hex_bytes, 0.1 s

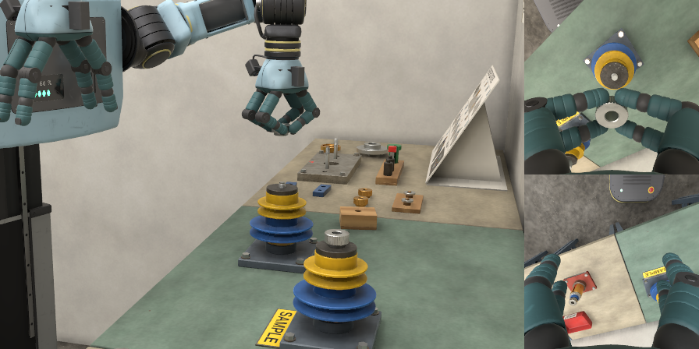R -242 130 884, 0 100 0, 57 0 82, 112, tips 19 -66 131, 19 66 131, -19 66 131, -19 -66 131. L 35 230 1227, 0 100 -1, 79 0 61, 4, tips 19 10 108, 19 -10 108, -19 -11 108, -19 11 108. Base. Camera 1302, 0 23 97, 100 -1 0

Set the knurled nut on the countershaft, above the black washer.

8008008008008008000008008008008008008008008008008008008007FC8088D17FE8056E0FFF800800800800800800800800800800800800800800800
